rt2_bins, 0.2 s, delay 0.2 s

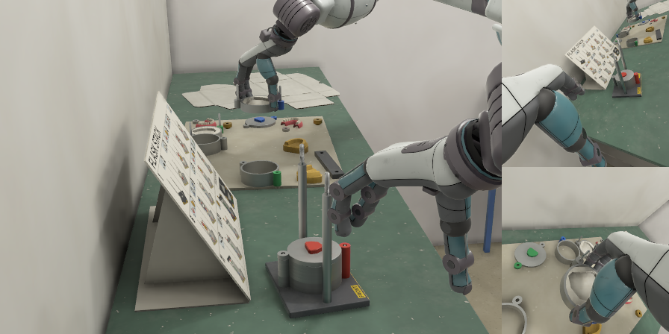R 662 -469 168, 0 0 -100, 63 -77 0, 83, tips 21 7 154, 30 111 155, 5 109 154. L 551 501 261, 3 -23 -97, -66 73 -19, 119, tips 22 14 152, 30 -130 154, 6 -130 154. Base. Camera 735 1163 620, -3 -93 -36, -100 4 -4

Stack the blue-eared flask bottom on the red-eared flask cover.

0 125 164 138 129 128 135 109 128 128 128 128 128 128 128 128 128 128 128 128 128 128 128 0 128 128 128 128 128 128 128 128 128 128 128 128
